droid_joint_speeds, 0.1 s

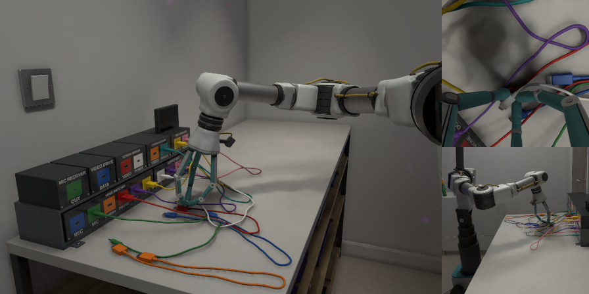R joints 84 56 -71 103 -104 84 105, 605 -209 27, 27 9 -96, -49 87 -6, 7, tips 0 -15 199, 5 4 198, -6 6 199. Torso joints 246. Base. Camera 199 548 393, 37 -89 -25, -93 -38 -1

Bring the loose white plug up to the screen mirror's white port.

[-0.03, 0.00, -0.02, 0.06, -0.10, -0.04, 0.11, 1.00, 0.000, 0.000, 0.000, 0.000, 0.000, 0.000, 0.000, 0.000, 0.000, 0.000, 0.000, 0.000, 0.00]
